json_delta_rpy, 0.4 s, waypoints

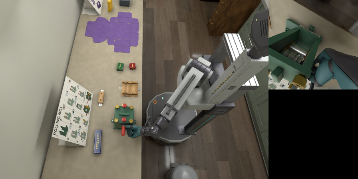R 571 353 116, 97 -24 4, 5 6 -100, 5, tips 15 31 121, 15 71 123, 7 32 70, -8 29 64, -17 31 56. Base. Camera 592 716 1370, -7 -47 -88, -100 3 6

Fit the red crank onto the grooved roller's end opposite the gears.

{"arm": {"position": {"x": -24.2, "y": 6.1, "z": -1.1}, "grip": 0.19, "thumb": {"thumb_x": 0.0, "thumb_y": -9.2, "thumb_z": 0.9}, "index": {"index_x": -0.7, "index_y": 6.1, "index_z": 0.1}, "middle": {"middle_x": 0.0, "middle_y": 2.0, "middle_z": 10.1}, "ring": {"ring_x": 0.0, "ring_y": 1.0, "ring_z": 6.3}, "little": {"little_x": -0.1, "little_y": 0.0, "little_z": 7.1}}, "base": {"forward": -0.2, "left": -0.1, "turn_left": 0.0}}
